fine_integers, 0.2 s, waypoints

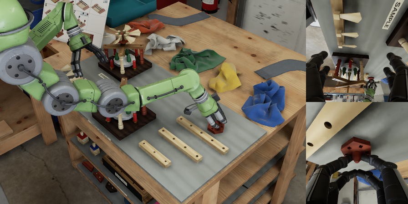R 706 -402 910, 42 -32 -85, 61 79 0, 13, tips 18 -15 146, 18 15 146, -18 5 142, -18 -5 143. L 493 141 1006, 4 -50 -87, 100 8 0, 126, tips 18 72 147, 18 -71 146, -18 -71 146, -18 71 146. Base. Camera -177 -999 1885, 51 57 -64, 73 -68 -2
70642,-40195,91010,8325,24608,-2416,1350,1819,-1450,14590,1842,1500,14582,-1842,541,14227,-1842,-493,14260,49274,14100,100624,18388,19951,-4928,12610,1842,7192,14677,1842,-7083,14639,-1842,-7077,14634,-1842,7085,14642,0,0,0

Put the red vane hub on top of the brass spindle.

70596,-40177,90867,8323,24628,-2427,6,1816,238,13820,1842,-952,13509,-1842,-782,13556,-1842,854,13569,49287,14116,100669,18388,19951,-4929,12537,1842,7092,14677,1842,-7035,14612,-1842,-7032,14606,-1842,7037,14615,8,1,1
